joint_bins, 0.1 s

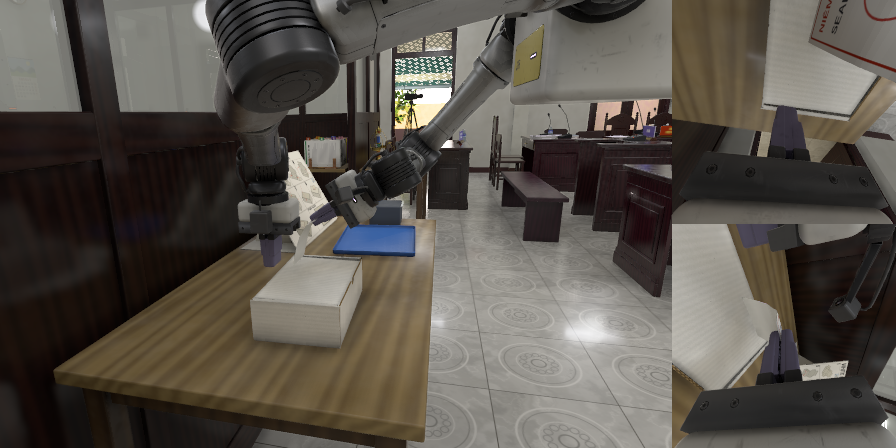R joints 40 20 -87 113 -19 -92 -4, 445 -2 979, 87 1 -50, 50 0 87, 0. L joints 74 27 -107 91 74 -67 -19, 502 109 930, 0 0 -100, -100 -1 0, 0. Torso joints 481. Base. Camera 225 758 1172, 23 -94 -26, -97 -23 -3

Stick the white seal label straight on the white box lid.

129 127 129 123 129 132 128 7 128 128 128 128 128 128 128 8 128 128 128 128
